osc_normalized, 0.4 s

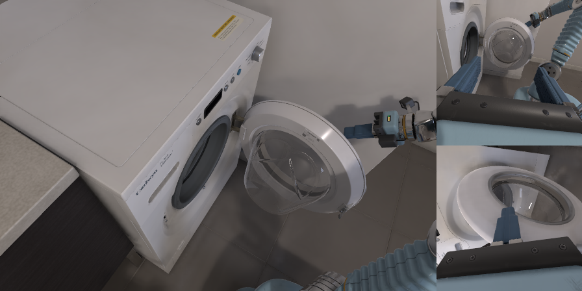R 180 -609 669, 75 8 -66, -62 -28 -73, 0. L 312 72 694, -3 -100 -7, -100 2 4, 94. Camera 299 -19 1281, 23 -49 -84, -86 -51 6

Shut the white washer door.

[0.009, 0.189, -0.071, 0.092, 0.017, 0.079, 1.00, 0.000, 0.000, 0.000, 0.000, 0.000, 0.000, -1.00]
